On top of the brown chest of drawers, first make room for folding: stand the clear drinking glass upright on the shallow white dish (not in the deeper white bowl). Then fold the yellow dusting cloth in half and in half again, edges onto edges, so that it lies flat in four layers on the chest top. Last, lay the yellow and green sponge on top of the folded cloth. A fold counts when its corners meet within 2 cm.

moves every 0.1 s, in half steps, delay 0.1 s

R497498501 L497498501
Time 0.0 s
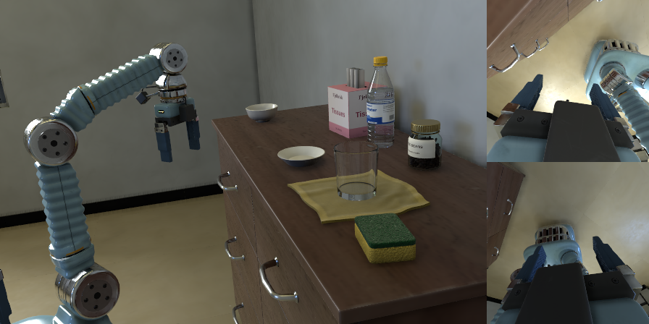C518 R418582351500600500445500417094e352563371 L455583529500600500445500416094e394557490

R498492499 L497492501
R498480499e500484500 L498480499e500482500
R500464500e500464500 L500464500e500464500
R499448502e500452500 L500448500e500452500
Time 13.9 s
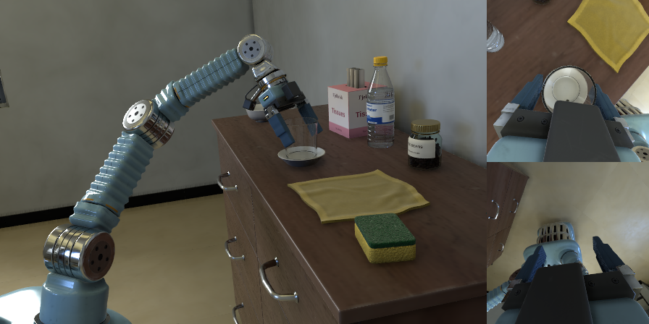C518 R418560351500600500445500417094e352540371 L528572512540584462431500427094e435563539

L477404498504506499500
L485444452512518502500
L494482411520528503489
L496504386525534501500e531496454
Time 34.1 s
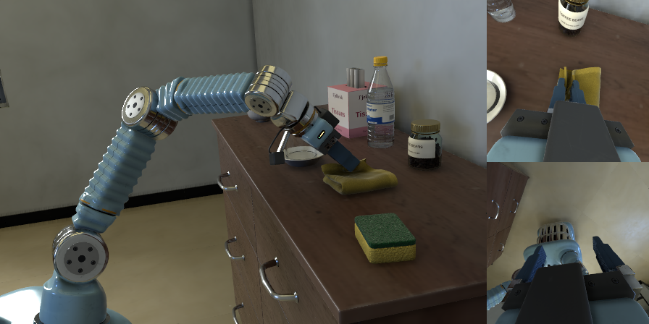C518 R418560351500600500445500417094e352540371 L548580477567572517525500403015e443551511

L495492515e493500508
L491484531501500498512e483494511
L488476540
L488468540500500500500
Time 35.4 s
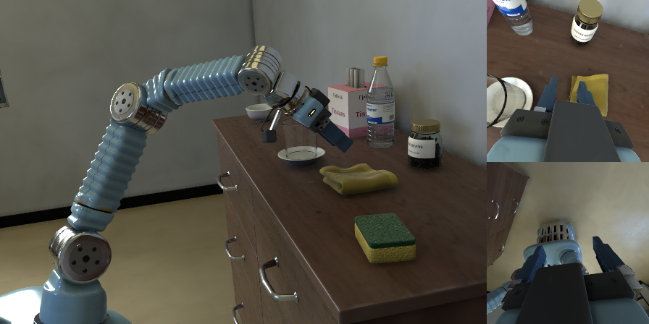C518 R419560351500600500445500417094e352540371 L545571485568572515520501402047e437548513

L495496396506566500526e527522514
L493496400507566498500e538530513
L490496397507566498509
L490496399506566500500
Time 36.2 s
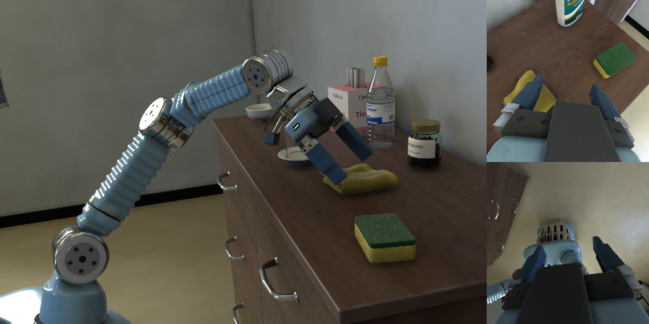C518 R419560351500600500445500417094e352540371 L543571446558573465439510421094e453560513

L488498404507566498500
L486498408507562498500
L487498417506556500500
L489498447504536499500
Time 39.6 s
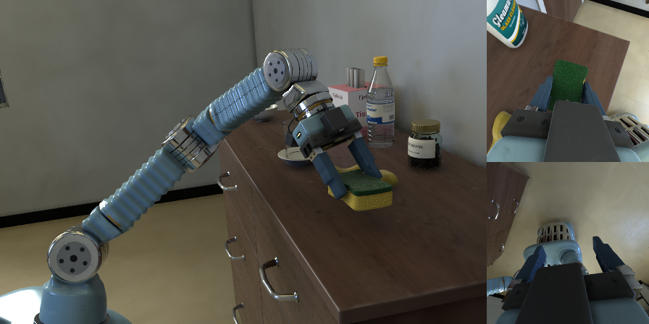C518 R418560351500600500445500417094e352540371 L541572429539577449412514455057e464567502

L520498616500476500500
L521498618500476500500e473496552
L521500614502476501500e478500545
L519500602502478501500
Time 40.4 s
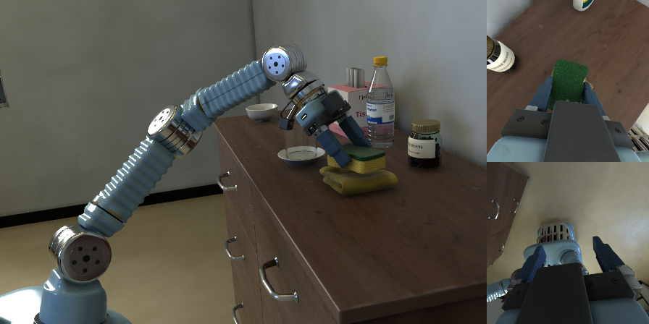C518 R418560351500600500445500417094e352540371 L549573469551577462428514432057e454565521

L498498499
hold
hold
L498510499
L498522499
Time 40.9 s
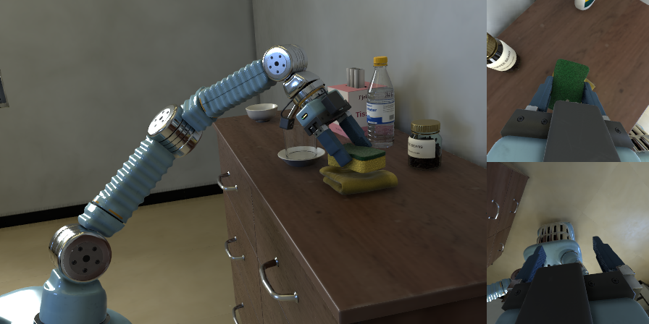C518 R419560351500600500445500417094e352540371 L549573469551577462428514432057e454565521

L497526501
L496520499500500500531
L496510499
hold
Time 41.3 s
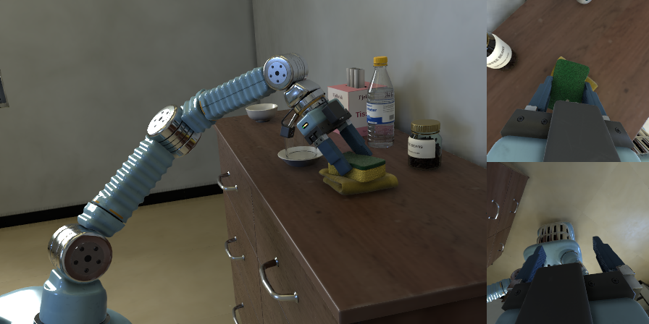C518 R419560351500600500445500417094e352540371 L549578470551577462428514432065e453566523

hold
hold
hold
L489476513500500500503
L477454524500500500506
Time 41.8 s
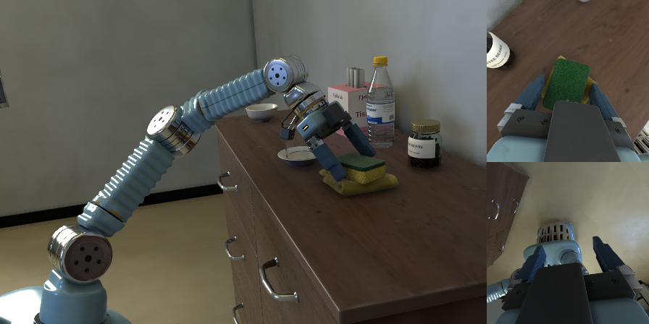C518 R419560351500600500445500417094e352540371 L549579469551577462428514432088e453566524

L458432529e473478505
L446426527e464474506
L433426521e455470507
L435438511
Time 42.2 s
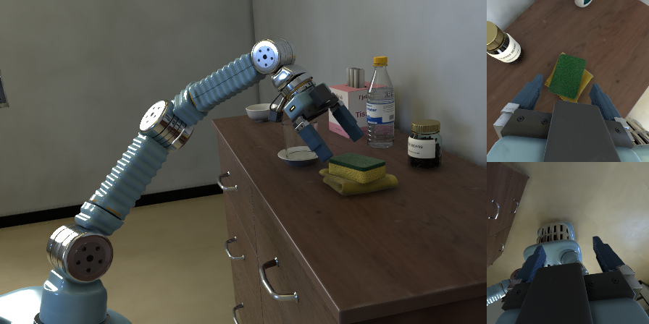C518 R419560351500600500445500417094e352540371 L542568475551577462428514432094e448562525

L454462503
hold
L496496501
hold
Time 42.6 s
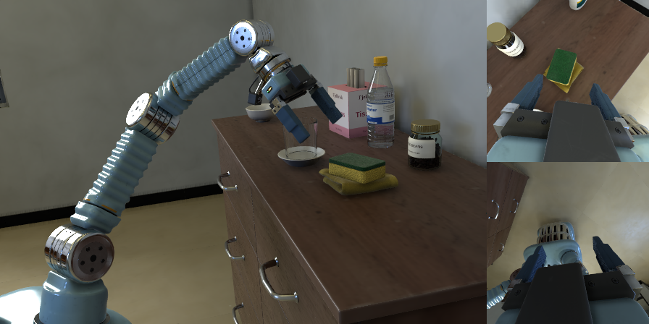C518 R418560351500600500445500417094e352540371 L534560476551577462428514432094e441557525

hold
hold
hold
hold
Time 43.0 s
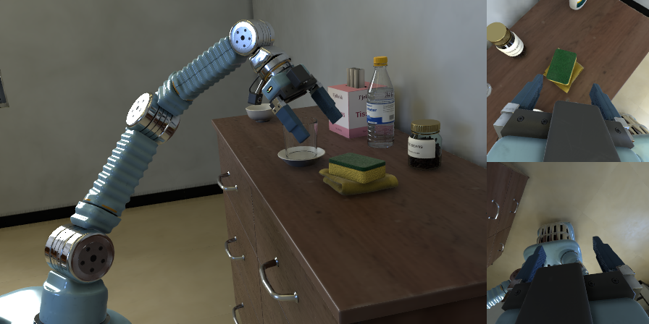C518 R419560351500600500445500417094e352540371 L534560476551577462428514432094e441557525

hold
hold
hold
hold
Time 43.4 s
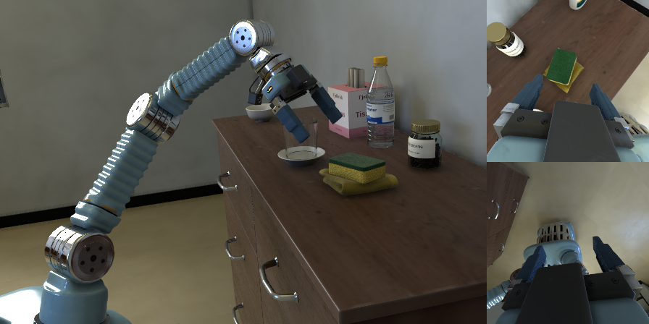C518 R419560351500600500445500417094e352540371 L534560476551577462428514432094e441557525

done
